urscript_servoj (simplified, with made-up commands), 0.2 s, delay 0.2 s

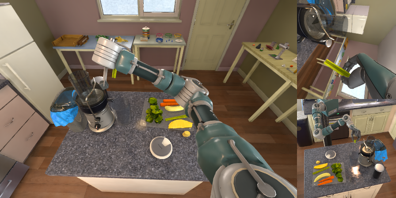R joints 71 33 -53 104 20 -88 -13, 671 -153 447, 53 -65 -54, 77 63 0, 15, tips 15 29 124, 24 59 125, 6 59 124, -10 43 56, -22 42 51. Torso joints 914. Base. Head -28 45. Camera 127 -42 723, 62 -33 -71, -47 -88 0
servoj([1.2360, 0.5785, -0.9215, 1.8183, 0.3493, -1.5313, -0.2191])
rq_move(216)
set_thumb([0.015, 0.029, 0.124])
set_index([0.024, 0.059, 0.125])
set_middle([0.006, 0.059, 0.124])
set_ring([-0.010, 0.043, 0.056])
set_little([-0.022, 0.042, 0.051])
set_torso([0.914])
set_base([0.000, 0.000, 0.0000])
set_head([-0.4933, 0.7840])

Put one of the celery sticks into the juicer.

servoj([1.3476, 0.4261, -0.9847, 1.7020, 0.3040, -1.4168, -0.3519])
rq_move(255)
set_thumb([0.015, 0.045, 0.120])
set_index([0.022, 0.051, 0.122])
set_middle([0.006, 0.051, 0.122])
set_ring([-0.010, 0.044, 0.055])
set_little([-0.021, 0.042, 0.051])
set_base([0.000, 0.000, -0.0001])
